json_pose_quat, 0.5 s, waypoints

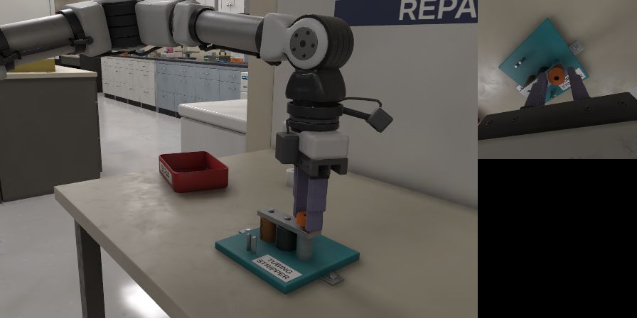R 588 -422 75, 0 0 -100, -65 -76 0, 36. Camera 112 -655 292, 78 57 -26, 60 -80 2
{"arm": {"position": [0.588, -0.422, 0.075], "rotation": [0.001, 0.939, -0.344, 0.003], "gripper": 0.036}}

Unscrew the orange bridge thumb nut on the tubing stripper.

{"arm": {"rotation": [-0.002, 0.607, -0.795, 0.001]}}
